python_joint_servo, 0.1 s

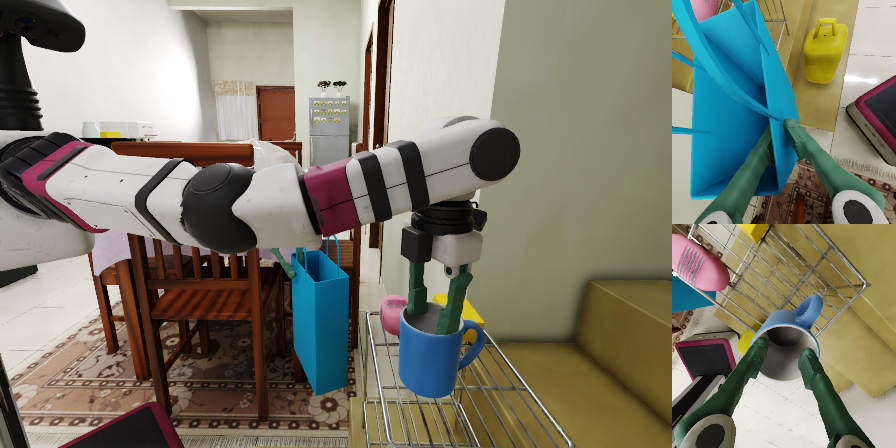R joints 37 79 41 -119 107 -18, 388 -598 447, 3 2 -100, -35 -94 -3, 39. L joints 64 -13 32 -142 82 -85, 489 -173 338, -12 -58 -80, -95 31 -8, 2. Torso joints 520. Camera 51 -762 663, 68 69 -26, 71 -70 1
right.servo_j([0.637, 1.383, 0.711, -2.078, 1.860, -0.321])
right.gripper.move(0.039)
left.servo_j([1.125, -0.223, 0.551, -2.473, 1.430, -1.484])
left.gripper.move(0.002)
torso.move(0.520)

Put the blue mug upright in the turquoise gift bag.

right.servo_j([0.664, 1.370, 0.743, -2.042, 1.883, -0.403])
right.gripper.move(0.055)
left.servo_j([1.119, -0.223, 0.561, -2.473, 1.433, -1.483])
left.gripper.move(0.000)
